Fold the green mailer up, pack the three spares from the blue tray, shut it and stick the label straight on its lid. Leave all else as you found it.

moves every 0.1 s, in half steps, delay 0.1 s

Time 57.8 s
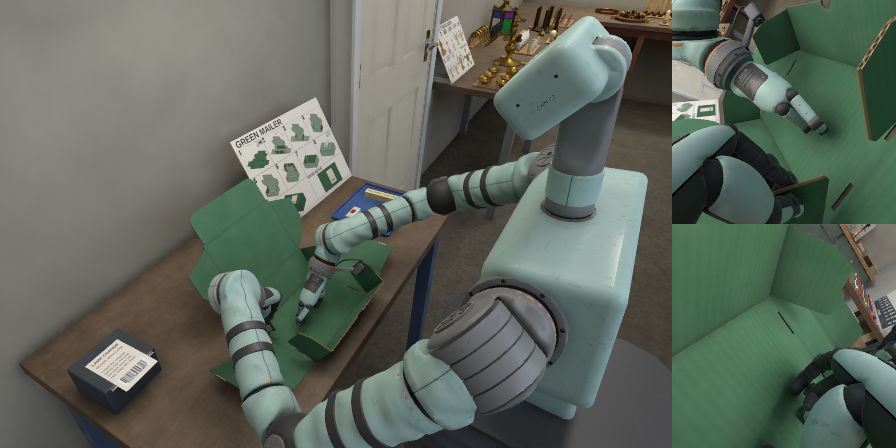C536 R483699435488599507448499415031t512510591i513569591m505537562e564642480 L461684419482598512448500415000t511468604i517459605m504459604e485652332

Rt500499500 L515530490
R504500507 L510528493
R511476510t501499501 L507526496
R518444510 L505520497
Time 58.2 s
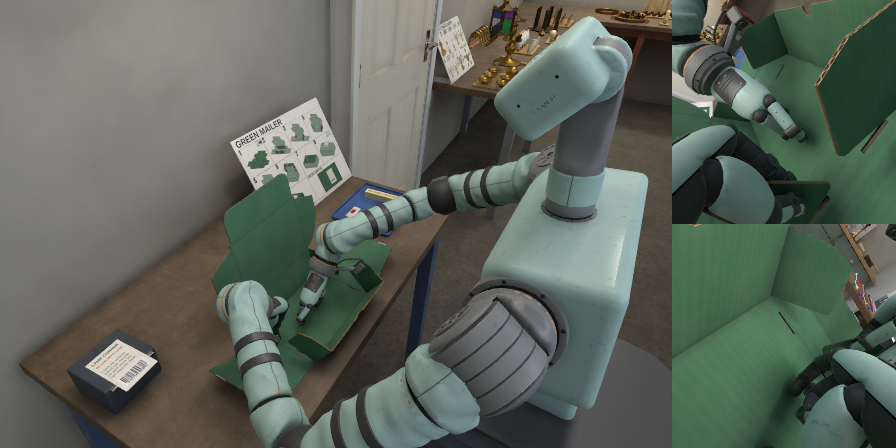C536 R483699436488599507448500415031t512509591i513568592m505537562e564642480 L465689417482598512448500415000t511468604i518459605m504458604e488655329

R524416508t501500500i500501500 L503512498
R532408505
R540414503 Lt508463475m501511494
R554436495
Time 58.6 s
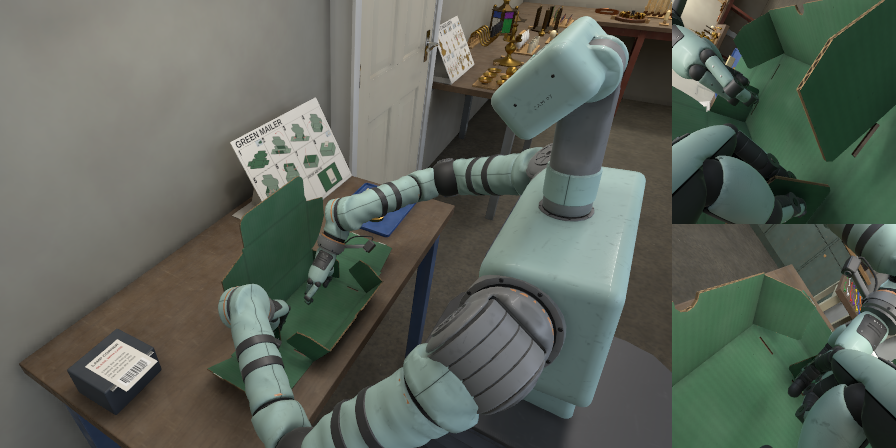C536 R489682438488599507448500415031t513509591i513569592m505537562e568634488 L465690416482598511447500415000t512468604i518459605m504458604e488656328

R575466487
R591488478
R598498474
R592502473
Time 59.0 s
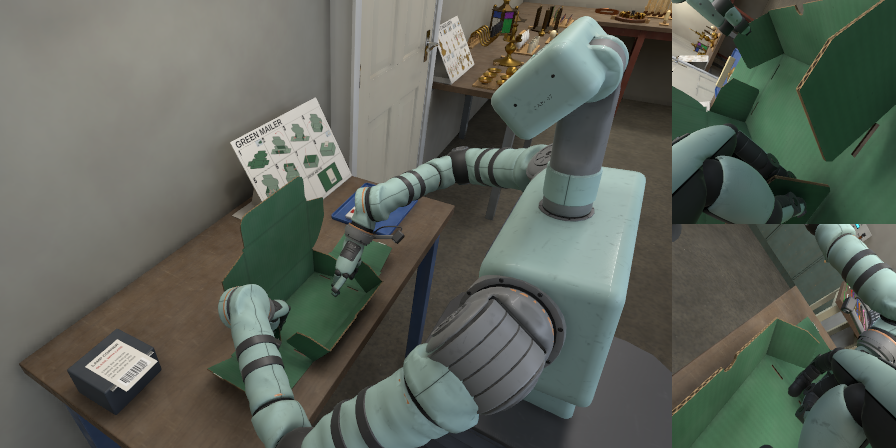C536 R506675435487599507447500415031t513509591i513569592m505537562e578630496 L465690416482598511447500415000t512468604i518459605m503458604e488656328

R582508475
R558522483 L499504498
R528542491
R506554498
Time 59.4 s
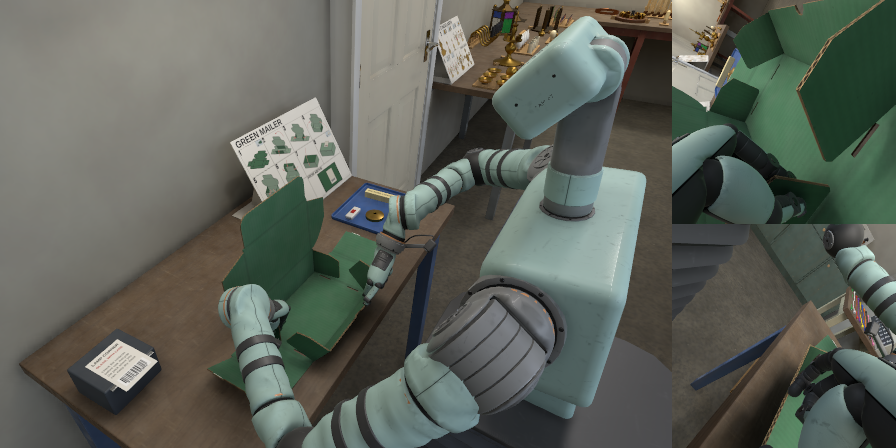C536 R521679430488599507447500415031t513509591i513569592m505537562e589632498 L465690416482598511447500415000t512468604i518459605m503458604e488656328

R498556501
R498544501
R500520500
hold
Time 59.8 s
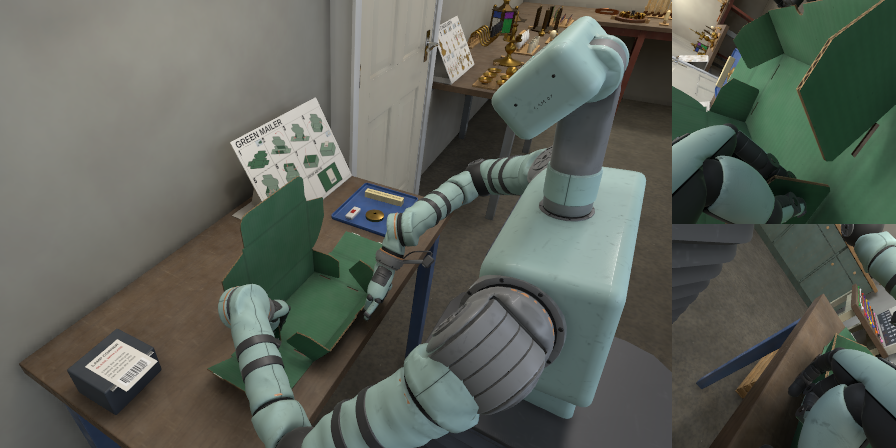C536 R521690431488599507448500415031t513509591i513569592m505537562e591638495 L465690416482598511447500415000t512468604i518459605m503458604e488656328

Lt509463476m501510495
hold
hold
R499498498 Lm499511494
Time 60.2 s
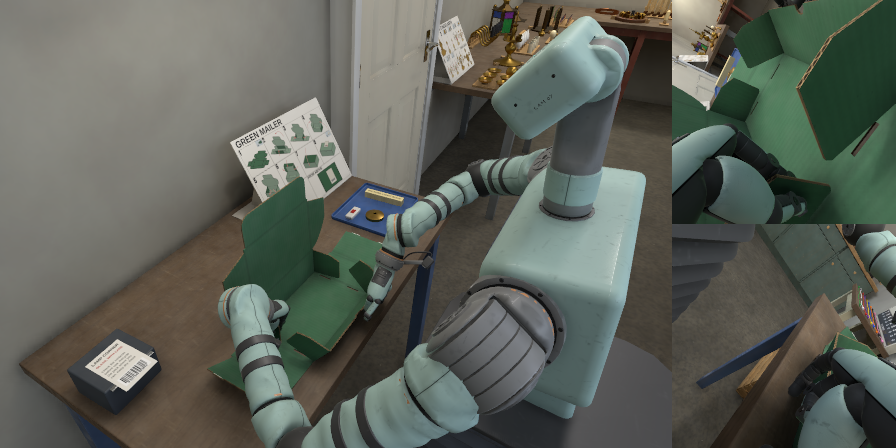C536 R521690431488599507448500415031t513509591i513569592m505537562e591639495 L465690416482598511447500415000t513468604i518459605m506458604e488656328

hold
R499498498
hold
hold
L502508499m502510495
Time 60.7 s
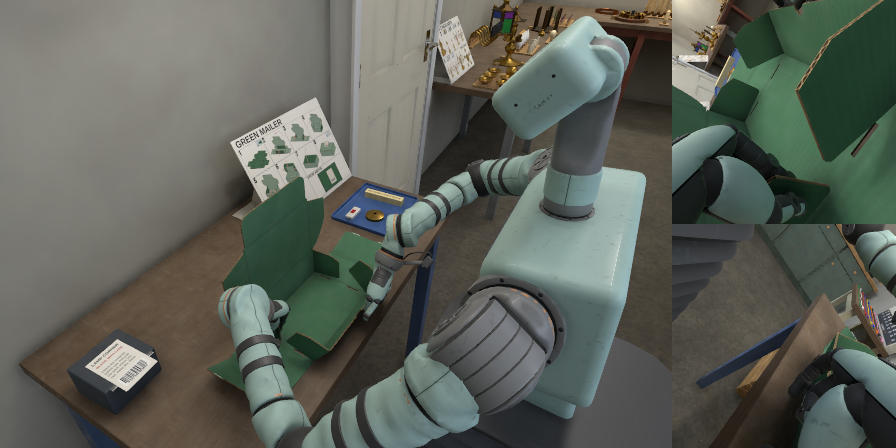C536 R520690431488599507448500415031t513509591i513569592m505537562e591639495 L465690416482598511447500415000t512468604i518459605m502458604e488656328

R497496502 L502514499
R482486512 L501516497
R465478520500498500500m500500501 L502516496
R467480519 L501516497
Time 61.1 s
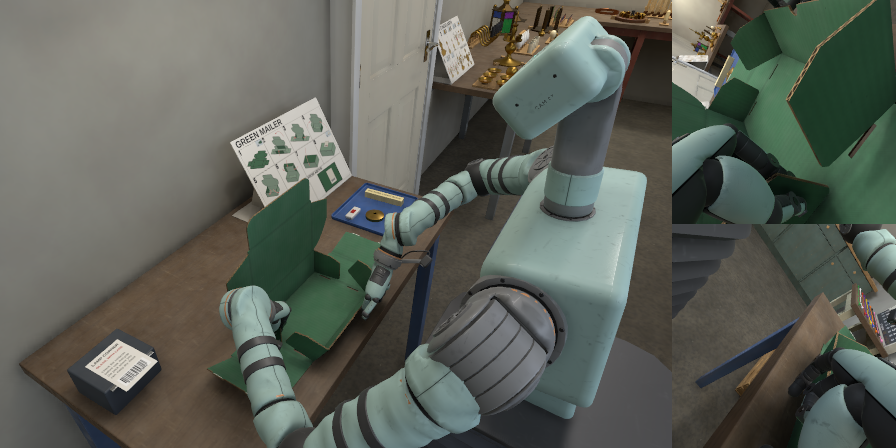C536 R519689432488599507448500415031t513509591i513569592m505537562e590638496 L465691416482598512447500415000t512468604i518459605m502458604e489657328

R477486513
R482488509 L501514497t507463477m502512493
R484490508 L501514497498498501500
R486492507 L502516496505498511500
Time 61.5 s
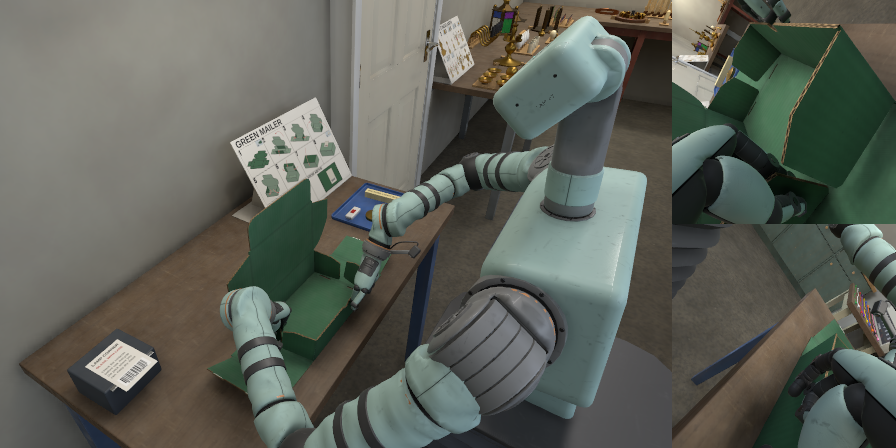C536 R513686435488599507448500414031t513509591i513569592m505537563e586634496 L465691416482598512447500415000t512468604i518459605m503458604e489657328

R489494505 L504516495511500521500
L504516495515502526500
L504516495516500528500e545534478
Rm500500499 L504516495516500528500
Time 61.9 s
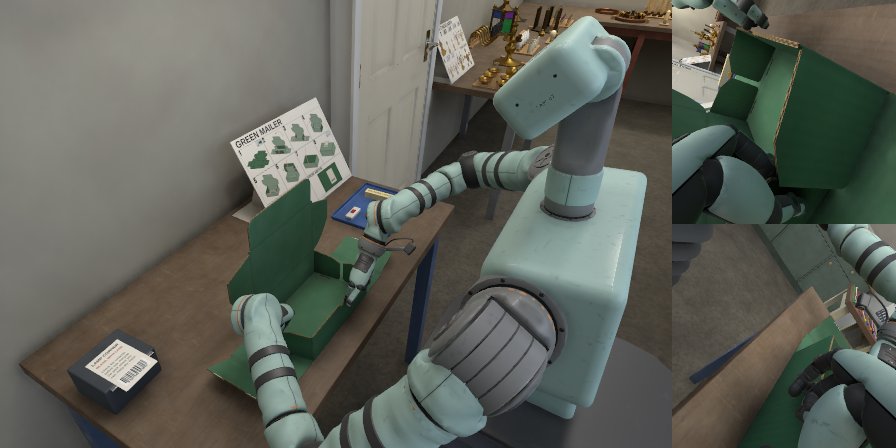C536 R511685436488599507449500414031t513509591i513569592m505537563e585634496 L466692416469593519448500415000t512468604i518459605m504458604e494660324

L504516495516500528500
L502516496517500530500
L502516496517500530500
L502514496517500530500
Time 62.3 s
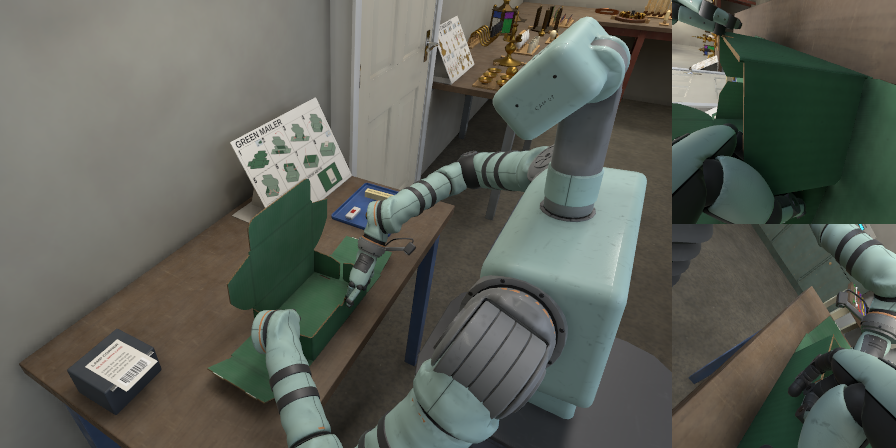C536 R511685436488599507448500414031t513509591i513569592m505537562e585634496 L466692416450581530448500414000t511468604i518459605m504458605e503666319

L501514497515502526500e545518485
L499512498509502518500e529512493
L499510498503500508500
R507502496m500500501
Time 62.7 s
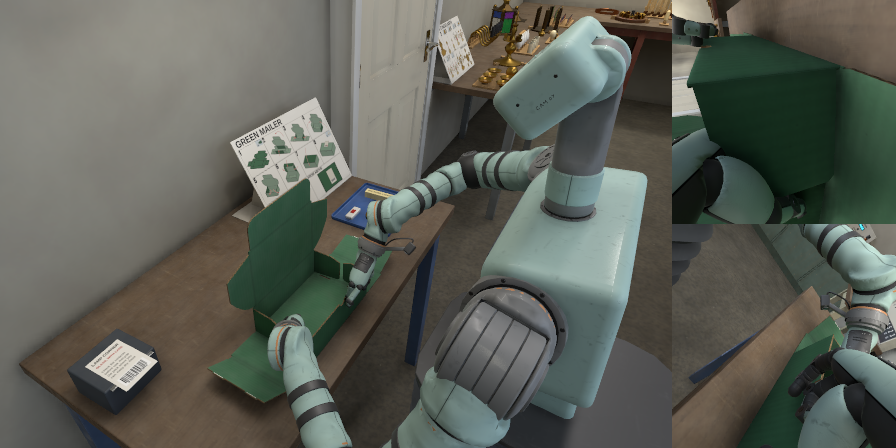C536 R511685436488599507448500414031t513509591i513569592m505537562e585634496 L466692416438568538448500415000t511468604i518459605m504458605e510669316

R515504490
R523508485
R527502487
R528466506501500502500
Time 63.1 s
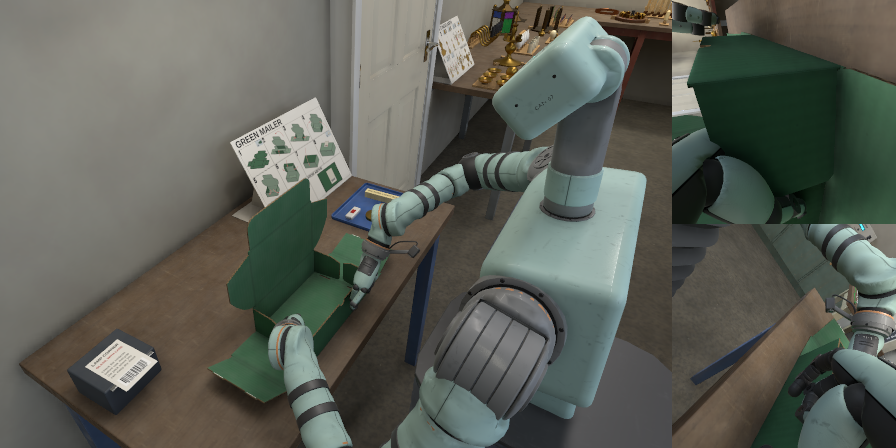C536 R514686435488599507448500414031t513509591i513569592m505537563e586635496 L466692416438569537448500414000t511468604i518459605m504458605e510669316

R523430528
R511432550502500506500
R496450570503498515500
R482470586503498522500
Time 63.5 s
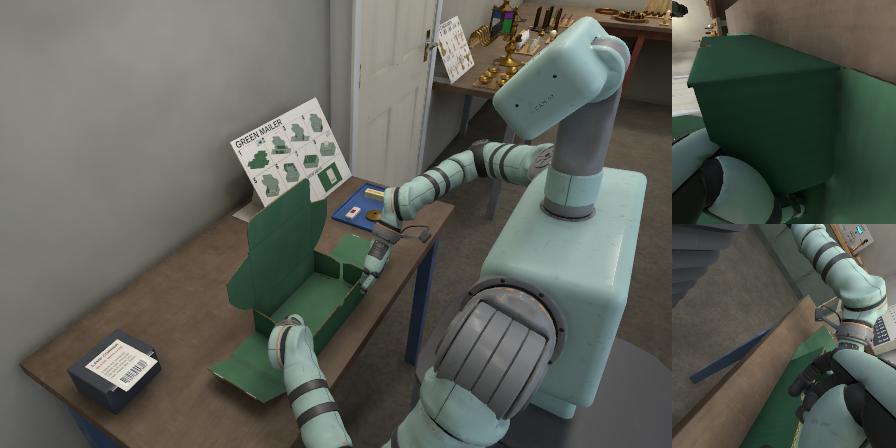C536 R518676440485599508448499414031t513509591i513569592m505537563e593627501 L466692416438569538448500414000t511468604i518460605m504458605e510669316

R472484595504498524500e549488509
R468494597504498524500
R472498595504498521500
R475502590503498512500
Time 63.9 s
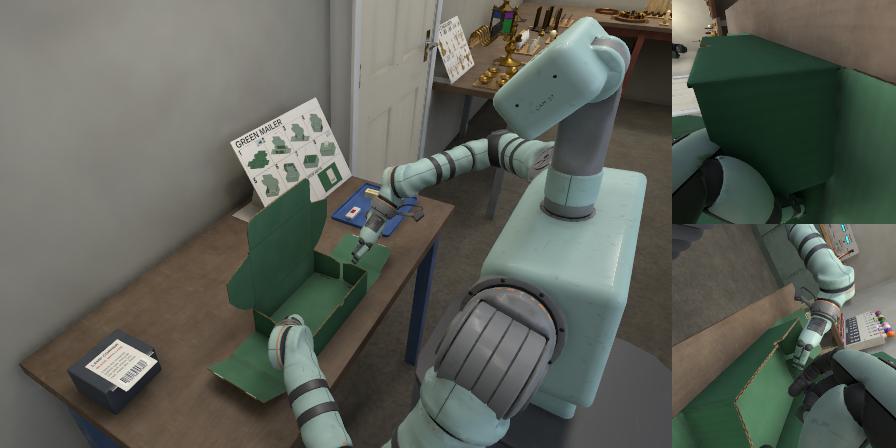C536 R513672460468594509451492413031t513509591i513569592m505537563e603623504 L466692416438569537448500414000t511468604i518460605m504458605e510669316

R479508585502500506500
R482512581502500503500 L498512497
R483512573
R491506544
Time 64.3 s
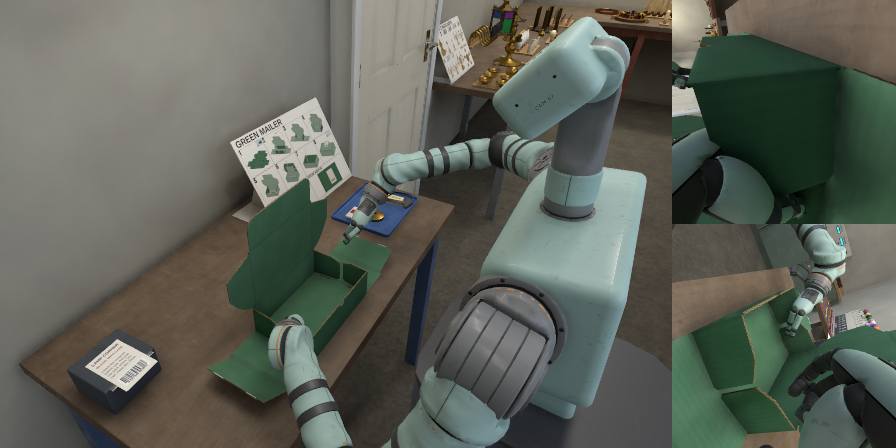C536 R508674480462592510452490413031t513509591i513569592m505537563e605624503 L466692416438569538448500414000t511468604i518460605m504458605e510669316

hold
R499498498
hold
hold
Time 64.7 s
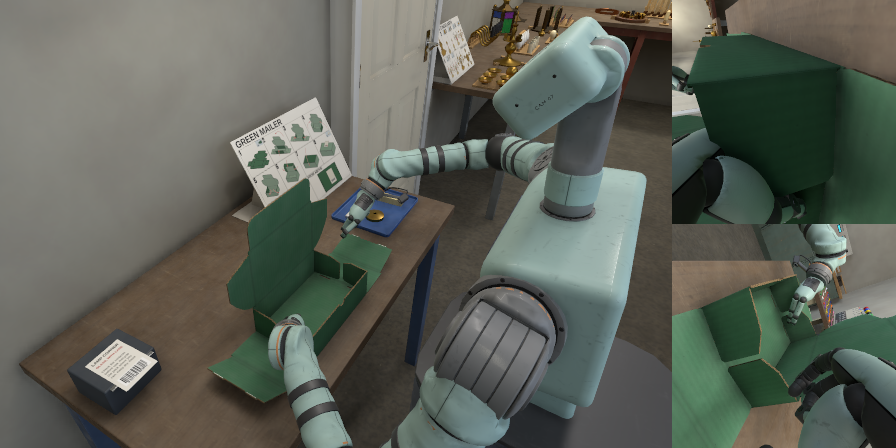C536 R507675486462592510452490413031t513509591i513569592m505537563e604625503 L466692416438569537448500414000t511468604i518460605m504458605e510669316

Rt500499503i500503504m500500503
Rt501494509i501509510m499504518
Rt501487512i503516512m498524537
Rt499483509i504513508m499544537
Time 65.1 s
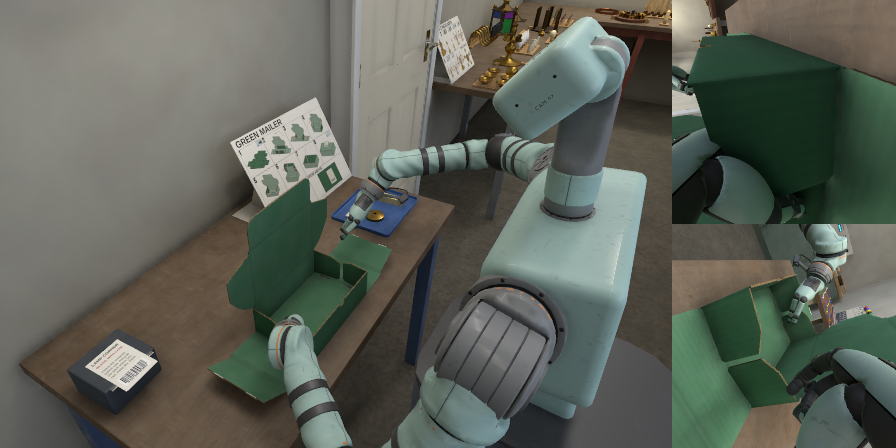C536 R507675486462592510452490413039t514505597i513576600m504537575e604625503 L466692416438569537448500414000t511468604i518460605m504458605e510669316

Rt500488504i504509502m499544523
Rt499493500m500532506
Rm500516500
Ri501501500
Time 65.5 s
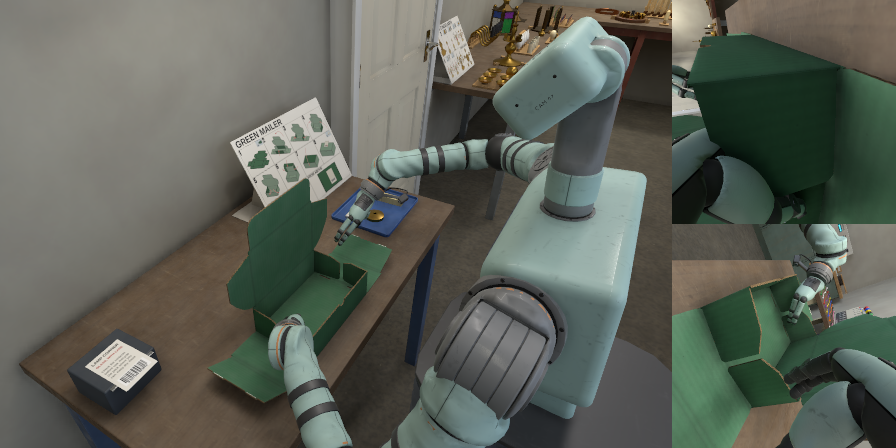C536 R507675486462592510452490413080t513490603i517589604m503585606e604625503 L466692416438569537448500414000t511468604i518460605m504458605e510669316

R499500498t500502501i500494501m500497500
R496512493t500508501i500492501m500490500
R491526487501500497500t500510501i500493501m500490500
R493540486t500504501i500495500m500496500
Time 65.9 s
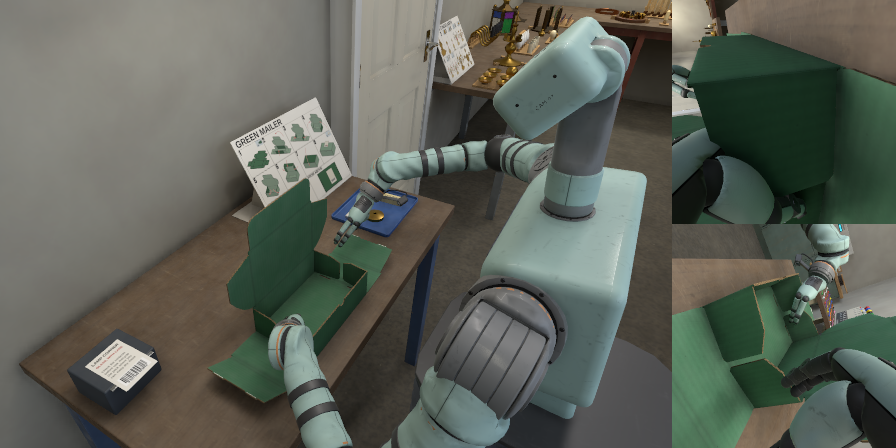C536 R506677485462592510452490413076t513493604i517582605m503582606e603625503 L466692416438569537448500414000t511468604i518460605m504458605e510669316

R493546486500500500500t500502500m500498500
R490534481t500501500
R487514477
R485502474t500501499
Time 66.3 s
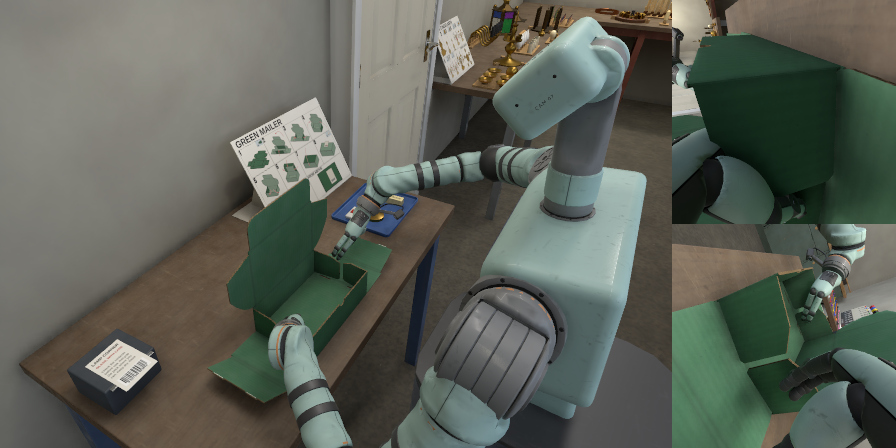C536 R504685482463592510452490413067t513498605i517578605m504579606e601631501 L466692416438569537448500414000t511468604i518460605m504458605e510669316

R485498474t500502500i500498500m500499500
R491498482t500511501i500492501m500497500
R499496498t500501500i501500500m500501500
R527492530i500502500
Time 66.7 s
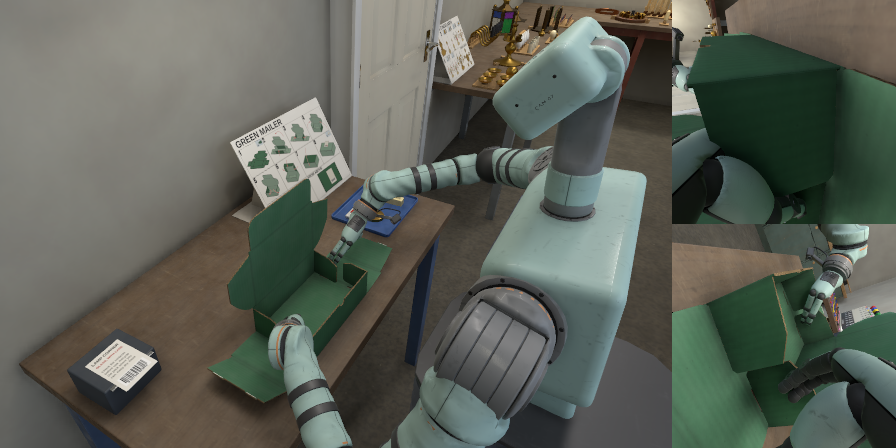C536 R502686478463592510452490413058t513504605i517574606m504576606e598632500 L466692416438569537448500414000t511468604i518460605m504458605e510669316

R555488562
R563492578
R559496583i500501500
R554496586
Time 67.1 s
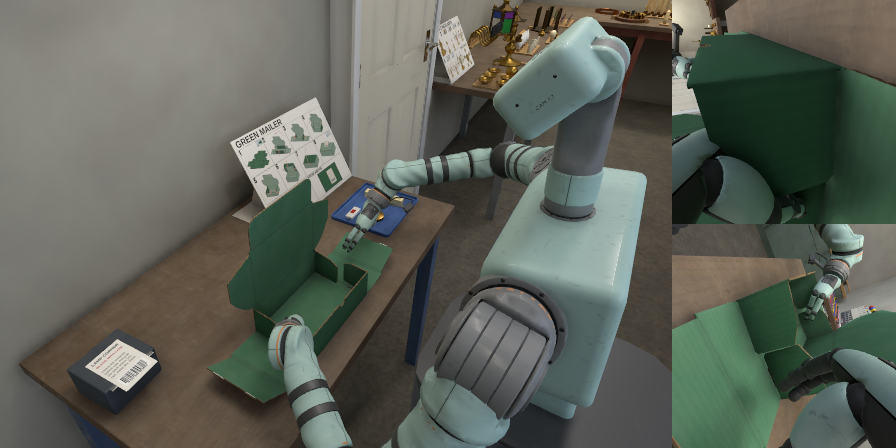C536 R513684492463592510452490413064t513501605i517577606m504578606e607629501 L466692416438569537448500414000t511468604i518460605m504458605e510669316

R551498586
R548504576e520490501
R539512563e510494501
R522526533
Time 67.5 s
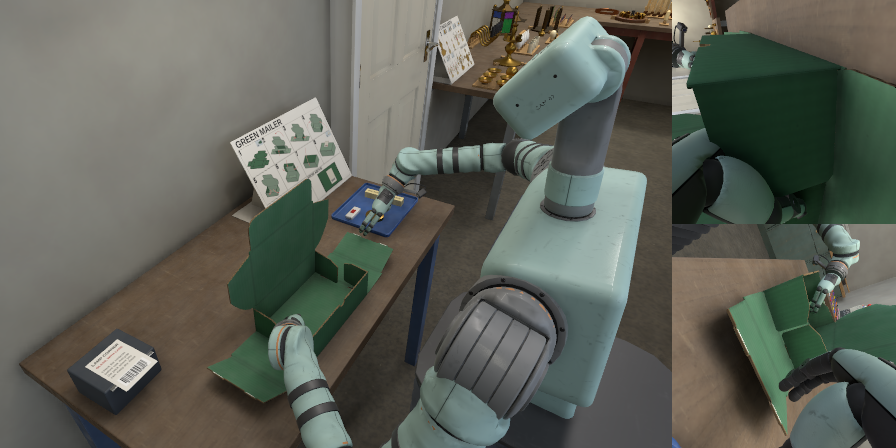C536 R524685509462592510452490413065t513501605i518578606m504578606e614627502 L466692416438569537448500414000t511468604i518460605m504458605e510669316

R505538508
R499540498
R497534495
R490516485500500500500
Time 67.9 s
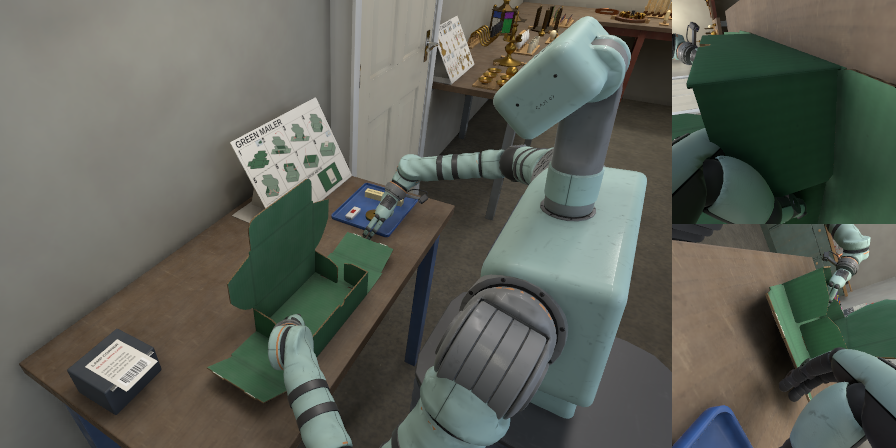C536 R526693512463592510452490413065t513501605i518578606m504578606e613631500 L466692416438569537448500414000t511468604i518460605m504458605e510669316

R485496474498500501500
R483480470495498503500
R481470472493496504500
R479468468493496504500m500508500
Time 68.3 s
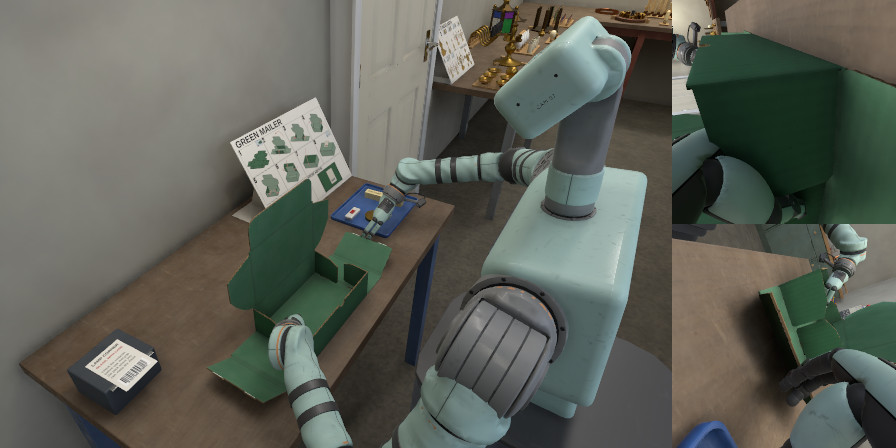C536 R524692508461592507453487413062t513500604i518578606m503572606e613632500 L466692416438569537448500414000t511469604i518460605m504459605e510669316

R479472468494496502500m500509499
R486484478496496501500m500509499
Rm501505499
R498496497
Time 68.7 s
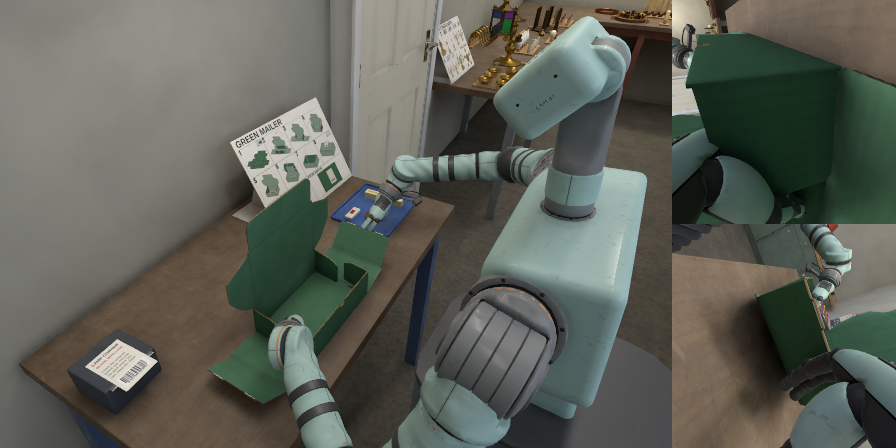C536 R521688503459591502456482412066t513500605i518578606m503580605e612632500 L466692416438569538448500414000t511468604i518460605m504459605e510669316

R499496498
hold
R496490493498500501500m500499500
R480452473485494510500 L497510499505500508500
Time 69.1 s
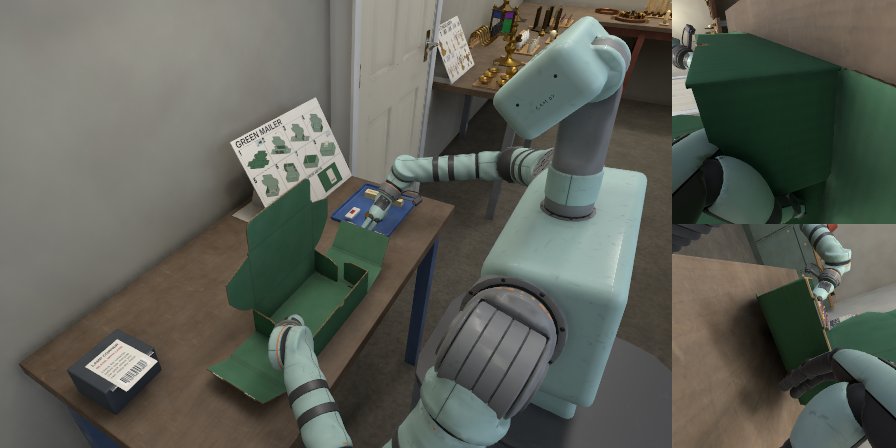C536 R520687503459591502456482412067t513500605i518578606m504581605e612632500 L466692416438569538448500414000t511468604i518460605m504459605e510669316

R465418451475486516500 L496508501509500513500
R468426440480488513500m499499501e489492505 L496506501508500516500
R474452438489496505500e496490505 L496506501508500516500
R473464441m500499500e492492503 L496506501
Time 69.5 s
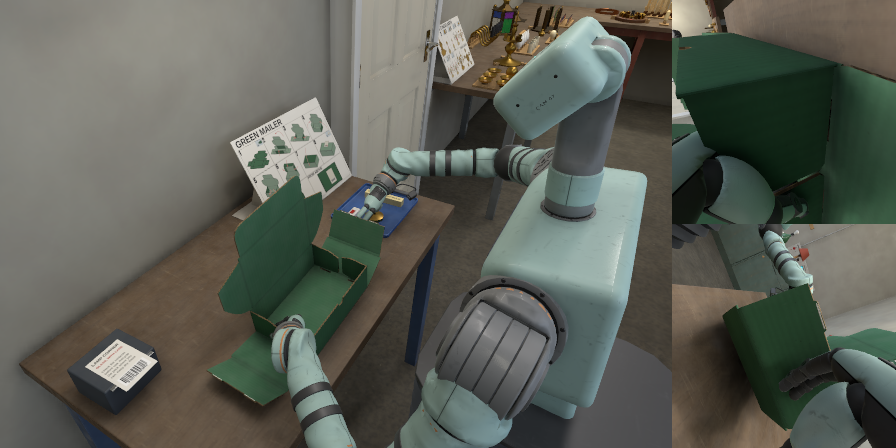C536 R514674493452587487464467413066t513500605i518578606m503579605e610631501 L466691416434564539448500414000t513469604i518460605m504460604e512670315

R469468442e485494503
R466474441e478498503
R465482439e474502500
R462488439e470504498
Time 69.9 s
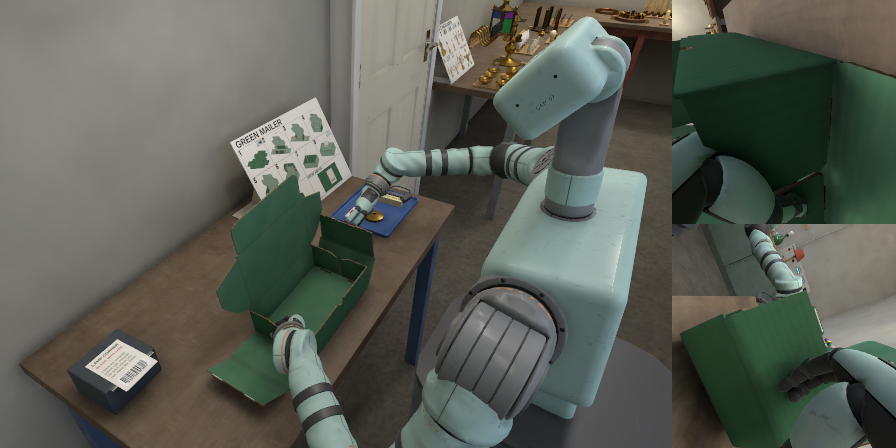C536 R508668480452586486464466413065t513500605i518578606m503577605e607629501 L466691416433563540448500414000t513469604i518460605m504460604e512670315

R464498438e466508496
R467508443e467512493
R470516450503500501500i500502499
R476528460
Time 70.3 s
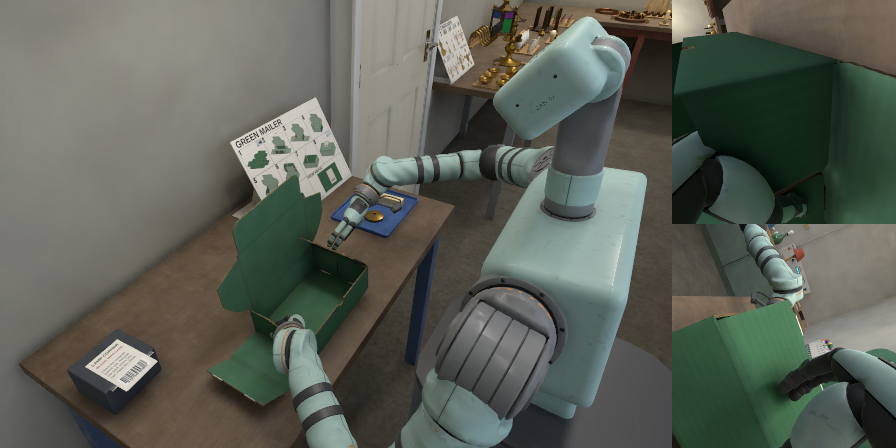C536 R500669468452586486464466413064t513500605i517575606m504578605e600631501 L466691416433563540448500414000t513469604i518460605m504460604e513670315

R481540467i501505499
R485546474i501505499
R490544481i501504500
R500528481503502498500
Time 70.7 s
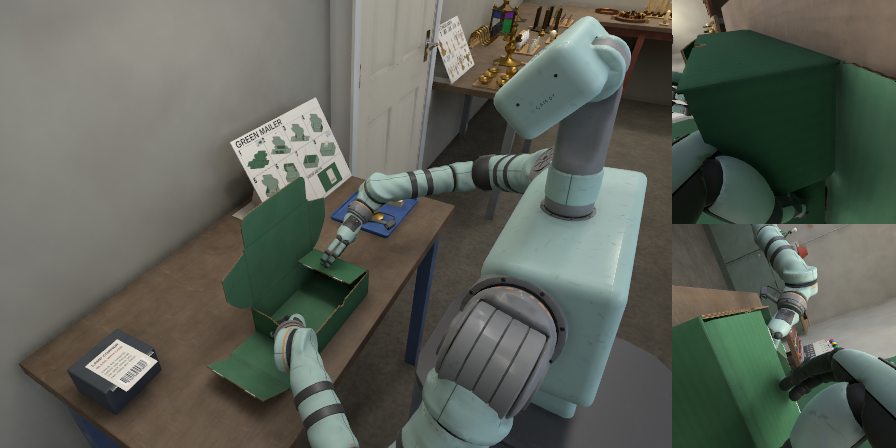C536 R497677462451586487464466413066t513500605i518579605m504578605e595636497 L466691417433563539449499414000t512469604i518460605m504459604e513670316

R508510483
R505500489
R502498496502500499500i501498500
R499498498
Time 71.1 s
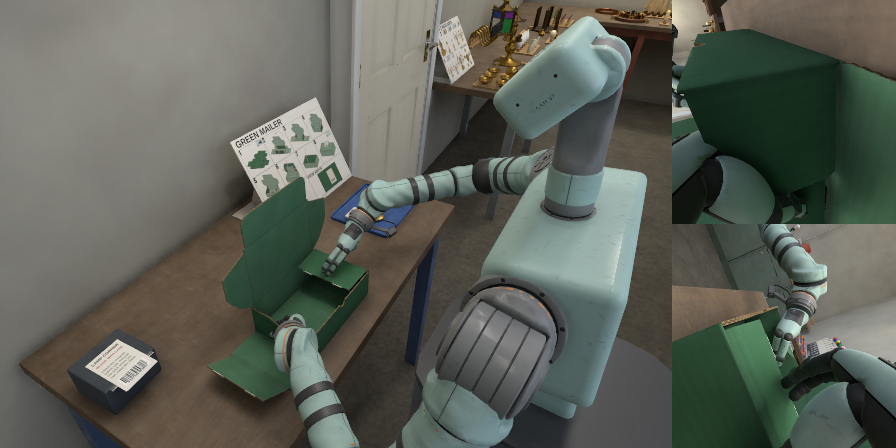C536 R498680459452587488463468413067t513500605i518582605m504578605e595638497 L466691416433563539449499414000t512469604i518460605m504459604e513671316

Ri500497501
Ri500496501
Rt500503500i500494501m500497500
R501502497506504501500t500505500i500494500m500495500
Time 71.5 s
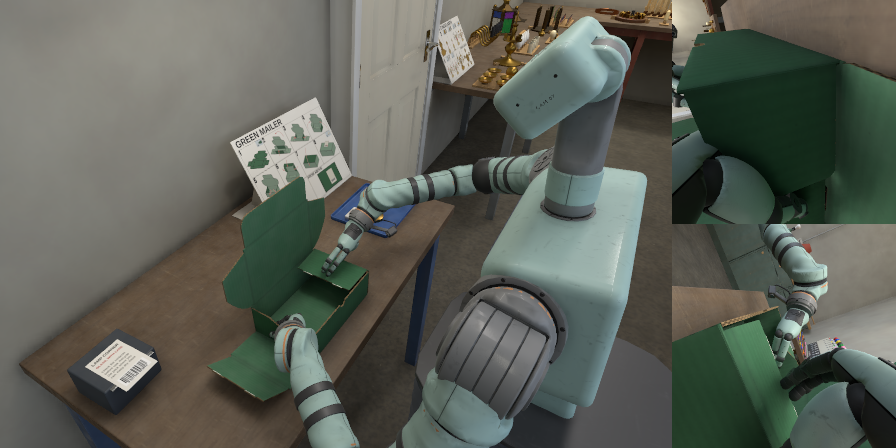C536 R498680459452587488463468413066t513500605i518580605m504578605e595638497 L466691416433563539449499414000t512469604i518460605m504459604e513671316

R503504498509508503500t499500500m500495500
R504506499511506505500t500499500i500495500m500495500
R501510502512504504500i500494500m500495500
R498516501513506501500i500494500m500495500
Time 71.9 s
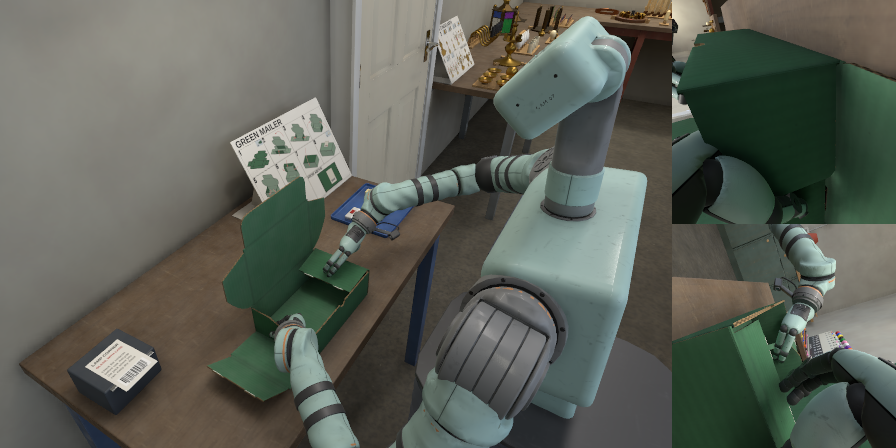C536 R498681460449586496460472413061t512501604i518576605m504572605e597637497 L466691416433563539449499414000t512469604i518460605m504459604e513671316

R498518501514506500500i500494500m500495500e496490505
R499522503517506501500i500499500m500495500
R498524504517506501500m500495500
R497524502514508500500t500508501i500494501m500498500
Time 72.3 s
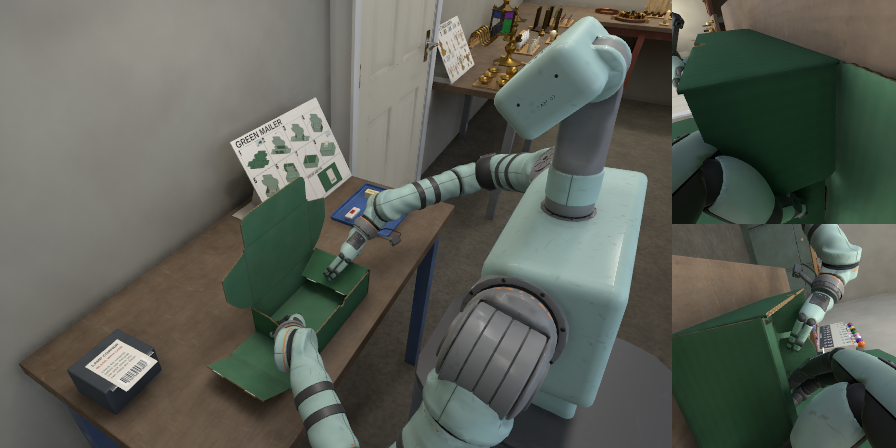C536 R498686461449585508456482412057t513501605i518573605m504567605e597636498 L466691416433563539449499414000t512469604i518460605m504459604e513671316

R497520502514508500500
R499514503513506498500t500507500i500494500
R498510504511506495500t500504500m500498500
R499506506508506495500t500503499i500495499m500497499
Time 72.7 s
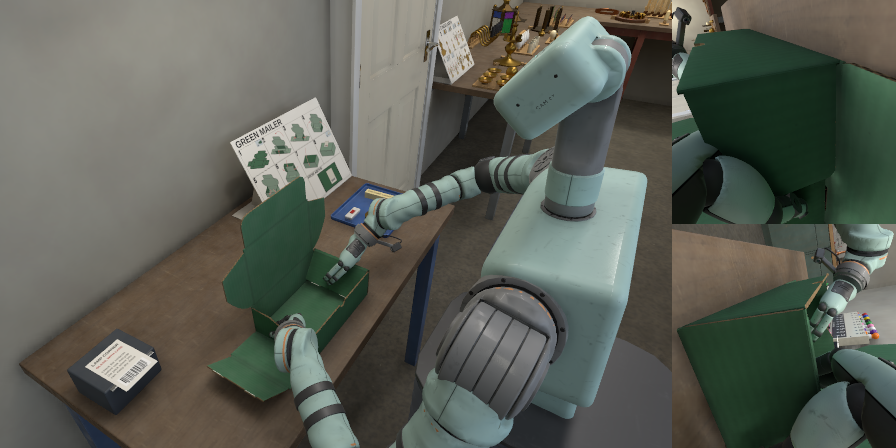C536 R498690462450584519452490413046t513508605i517569605m504566605e597638497 L466691416433563539449499414000t512469604i518460605m504459604e513671316

R502502506t500504500i500494500m500496500
R503500505500500500500t500504500i500494500m500495500
R503498505495496503500t500505500i500493500m500495500
R506498506492492505500t500506499i500492499m500494499
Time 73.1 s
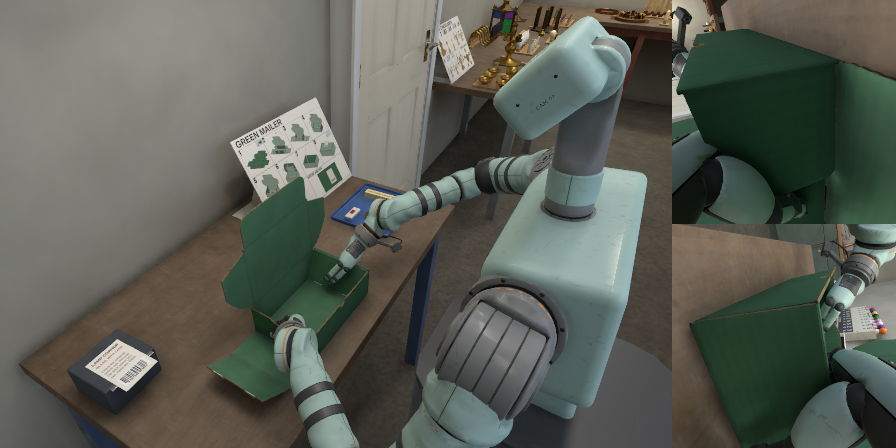C536 R499691463451585521450492414039t513512605i518565605m504562605e597638497 L466691416433563539449499414000t512469604i518460605m504459604e513671316

R505498508488492508500t500508499i500491499m500493499e507482510
R505498508488492508500t500508499i500491499m500493499e507488507
R504498509488490508500t501508499i500491499m500493499e510502501
R504498509487490509500t501508498i500490498m500492498e514518493
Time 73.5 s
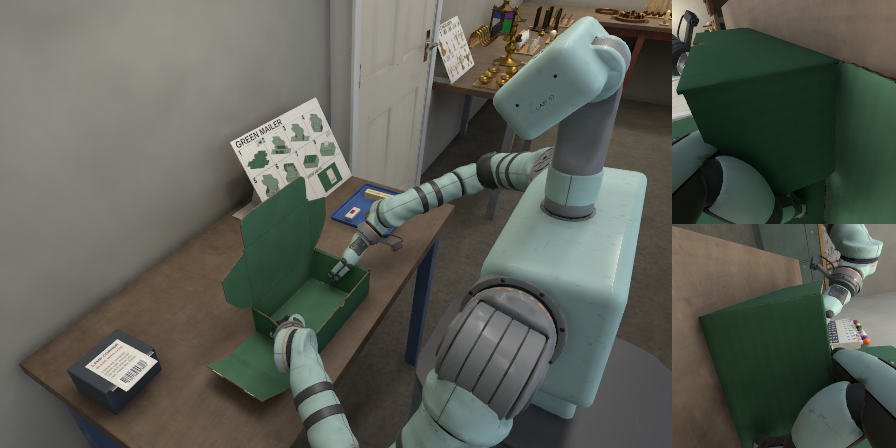C536 R500691464446583511457483412025t513521604i518560605m504558605e598635498 L466691416433563539449499414000t512469604i518460605m504459604e513670316

R503498508488492508500t501508498i499488498m500491498e515520490
R501500504502502499500t500506498i499488497m500491498e496486505
R498502501515512490500t500506498i499487497e472448523
R498506497521516489500t500507498m500491497
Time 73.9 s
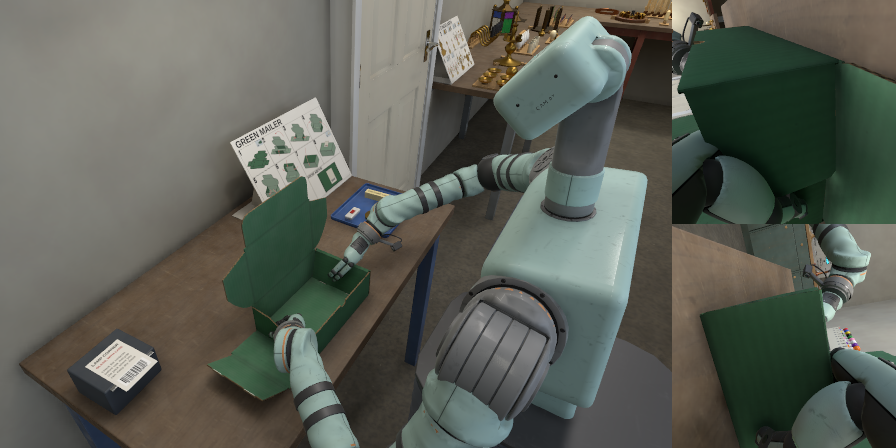C536 R500691464445583507459480411020t513525603i518559605m503557606e599636498 L466691416433563539449499414000t512469604i518460605m504459604e513670316

R498512497519514490500t501508498i499487497
R497516499512510492500t501510497e489502498
R499520503t502513496i500488496e492508496
Rt503514496i500487497m501492498
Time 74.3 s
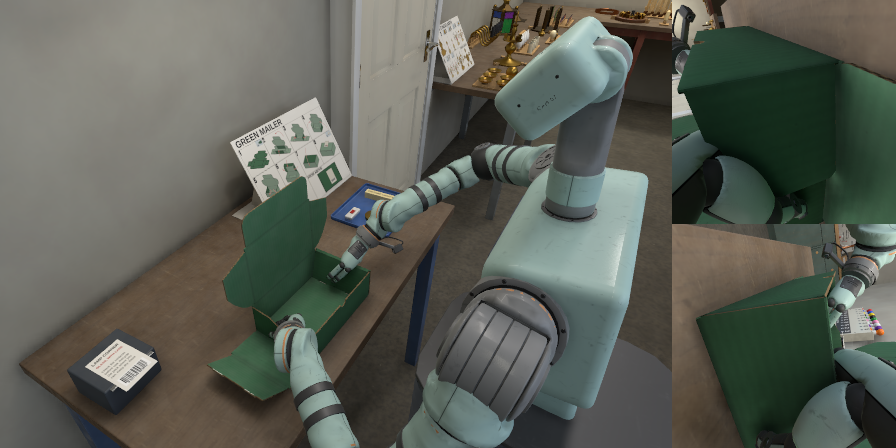C536 R499692464450584521450492414020t512524603i517557605m503555605e594630500 L466691416433563539450499414000t512469604i518461605m504459604e513671316

Rt503514496i500486496m501491498
Rt503515495i500485496m501491497
Rt503516495i500485495m501490497
Rt503517494i500484495
R499510503500502493500t503518494
R501504502498502489500t503519493i501483494m500489496
R502502503489496490500t504520493
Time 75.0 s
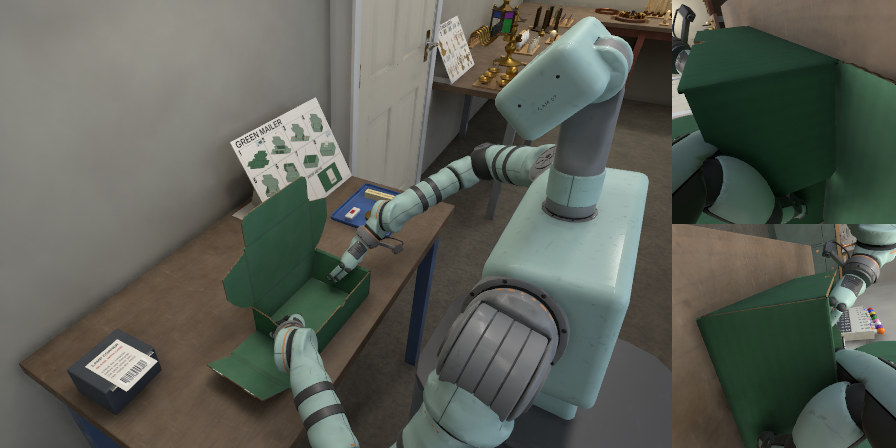C536 R499692464451585521449492414019t511524603i516556605m504555605e593630500 L466691416433563539450499414000t512469604i518461605m504459604e513671316

R502500506479490497500t504522492i500482494
R500498507474488500500
R502498506472488501500t503523491i499481493m501488495
R499498503477490505500t503525490i500479492m501486495
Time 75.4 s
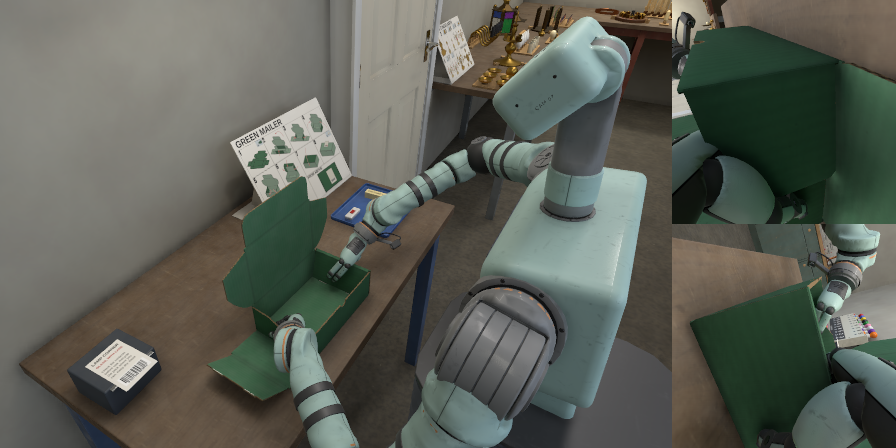C536 R499692464453588507454482413017t512525603i517555605m503554605e592627501 L466691416433563539450499414000t512469604i518461605m504459604e513671316

R500498500484492508500t504526489i500479492m501485495
R499496498490496507500
Rt504527487i498483492
Rt504529486
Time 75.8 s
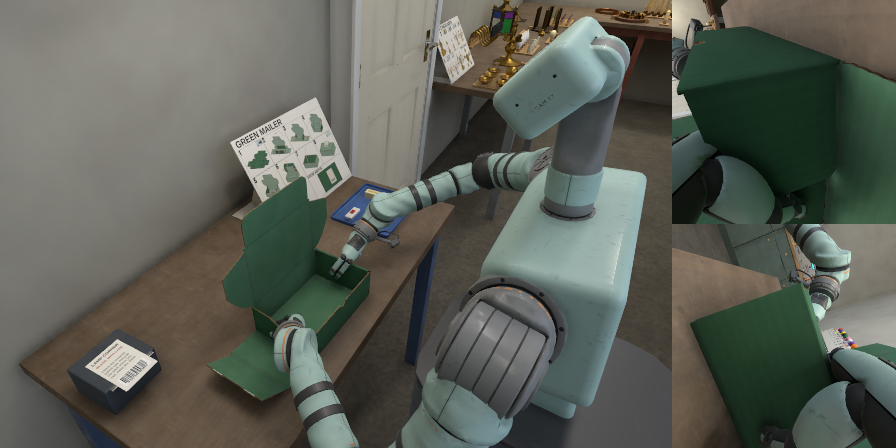C536 R500692464450586494459470414007t512527602i518548604m503547604e596635498 L466691416433563539449499414000t512469604i518461605m504459604e513671316

Rt504530485
Rt504531483
R501498497498496501500t505532483i493487493
R499500496512502504500
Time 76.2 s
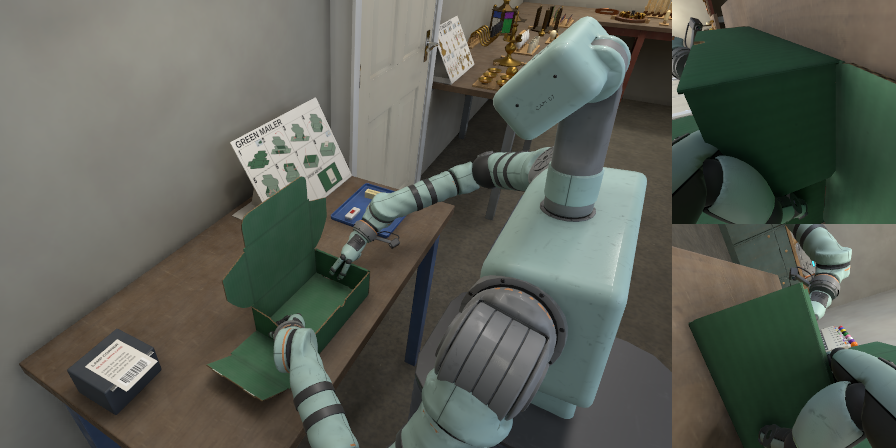C536 R499691465450587495458471414004t513528602i524544602m504544603e596635498 L466691416433563539449499414000t512469604i518461605m504459604e513671316

R498500494530508509500t505532482i495484492m501492496
R499500491530510506500m501490494e467432522
R498504487522508500500t505532482i500478490m500484493
R497510488517508496500
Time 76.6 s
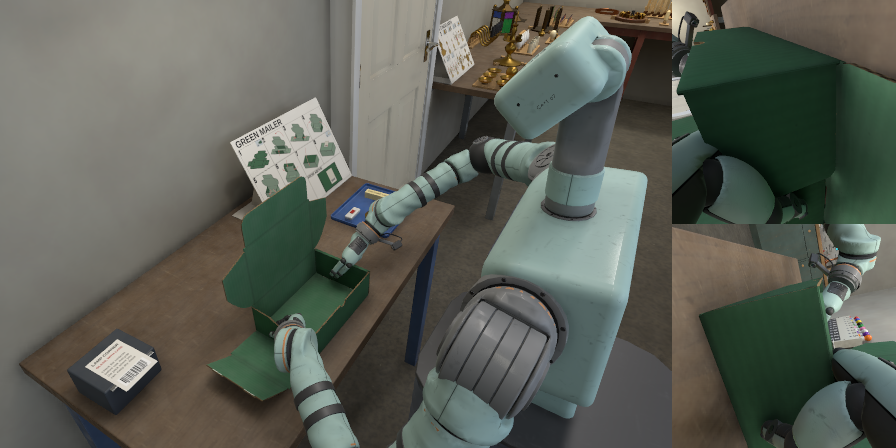C536 R500692465449585513453485413003t513531602i516547604m505547605e592624502 L466691417433563539449499414000t512469604i518460605m504459604e513670316

R495514496
R497518499506504501500
Ri499479487m499486492
hold
